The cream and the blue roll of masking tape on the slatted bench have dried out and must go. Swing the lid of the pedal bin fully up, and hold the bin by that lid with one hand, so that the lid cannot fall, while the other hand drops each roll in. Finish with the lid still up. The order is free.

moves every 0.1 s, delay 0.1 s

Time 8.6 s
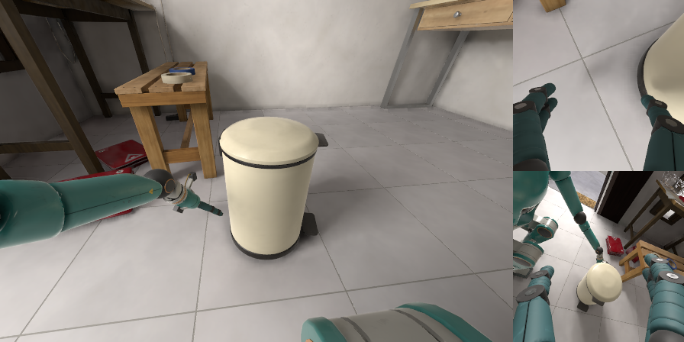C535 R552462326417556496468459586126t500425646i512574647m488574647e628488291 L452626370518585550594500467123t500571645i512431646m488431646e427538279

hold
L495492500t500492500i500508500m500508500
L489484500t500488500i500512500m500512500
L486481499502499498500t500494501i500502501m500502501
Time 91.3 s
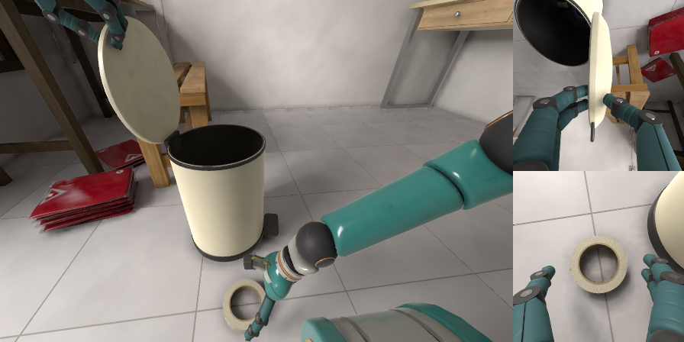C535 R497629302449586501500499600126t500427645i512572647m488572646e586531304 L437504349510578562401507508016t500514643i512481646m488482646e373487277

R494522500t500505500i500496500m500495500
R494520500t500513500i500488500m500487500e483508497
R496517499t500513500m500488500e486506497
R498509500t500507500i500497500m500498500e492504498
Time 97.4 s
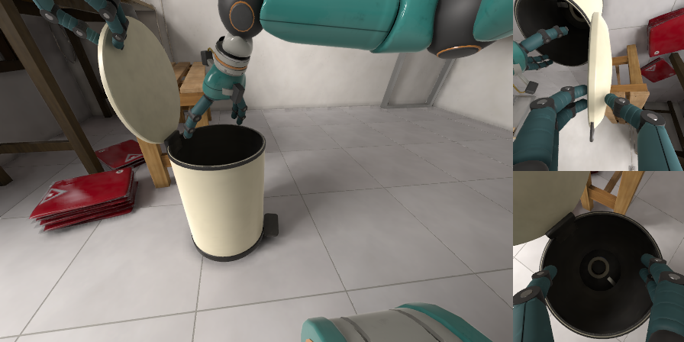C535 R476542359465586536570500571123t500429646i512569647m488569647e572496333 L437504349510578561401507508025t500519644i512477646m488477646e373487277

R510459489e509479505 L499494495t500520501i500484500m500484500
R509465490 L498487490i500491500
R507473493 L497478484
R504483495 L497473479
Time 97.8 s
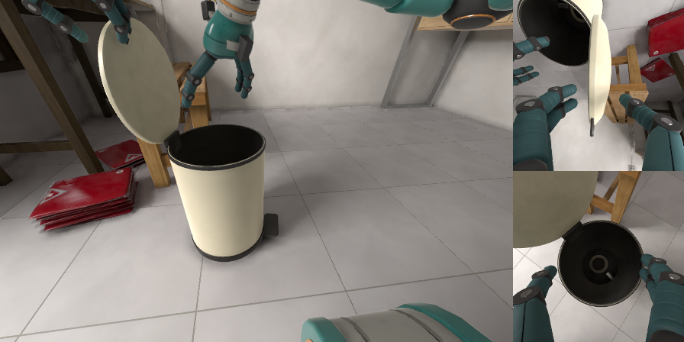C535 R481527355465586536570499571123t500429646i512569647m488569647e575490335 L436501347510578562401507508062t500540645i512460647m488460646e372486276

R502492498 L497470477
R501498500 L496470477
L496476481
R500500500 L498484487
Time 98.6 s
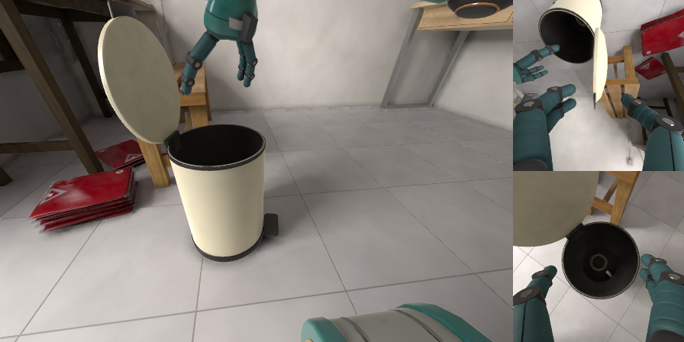C535 R482523354465587536570499571123t500429646i512569647m488569647e576487335 L434484334510578561401507508065t500542645i512460647m488459646e368475272

hold
hold
hold
hold
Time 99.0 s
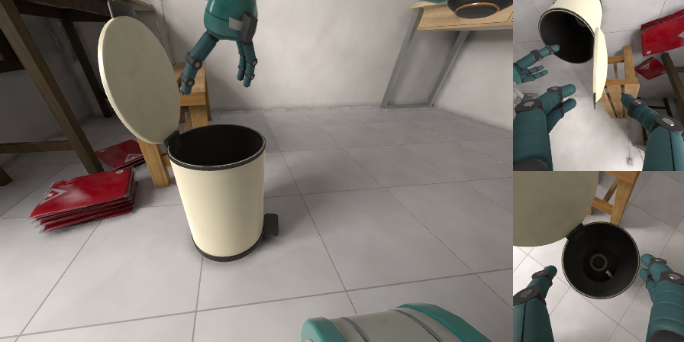C535 R482523354465587536570499571123t500429646i512569647m488569647e576487335 L434484334510578561401507508065t500542645i512460647m488459646e368475273

hold
hold
hold
hold
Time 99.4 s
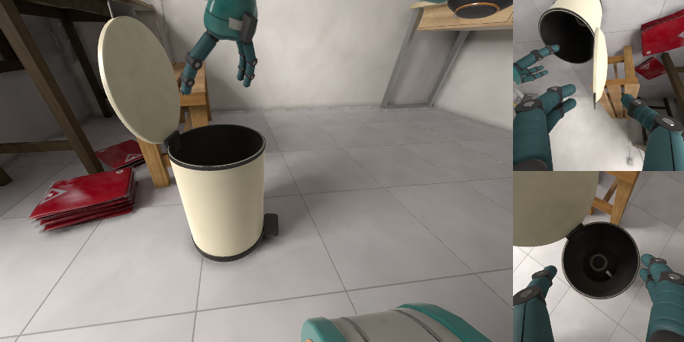C535 R482523354465587536570499571123t500429646i512569647m488569647e576487335 L434484334510578561401507508065t500542645i512460647m488459646e368475273

done
